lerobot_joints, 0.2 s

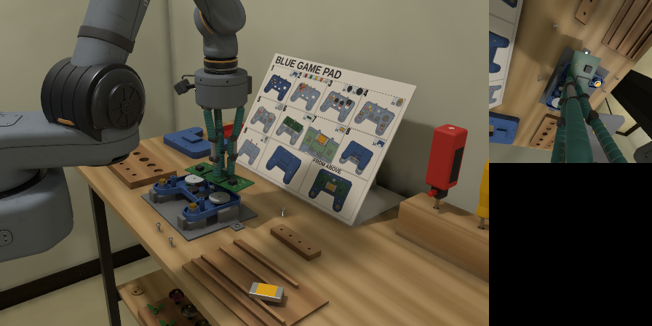R joints 17 -51 22 123 -11 40 32, 461 117 98, 0 -1 -100, -15 -99 1, 17. Torso joints 696. Base. Camera 135 -668 486, 39 82 -41, 90 -43 0
{"j1.pos": 17.3, "j2.pos": -50.7, "j3.pos": 22.3, "j4.pos": 123.4, "j5.pos": -11.1, "j6.pos": 40.4, "j7.pos": 32.1, "grip.pos": 13, "t1.pos": 696.1, "forward.pos": 0.0, "left.pos": 0.0, "turn_left.pos": 0.0}

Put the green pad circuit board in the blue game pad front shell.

{"j1.pos": 12.9, "j2.pos": -51.4, "j3.pos": 23.4, "j4.pos": 123.7, "j5.pos": -10.5, "j6.pos": 38.8, "j7.pos": 45.5, "grip.pos": 7, "t1.pos": 696.1, "forward.pos": 0.0, "left.pos": -0.2, "turn_left.pos": 0.0}
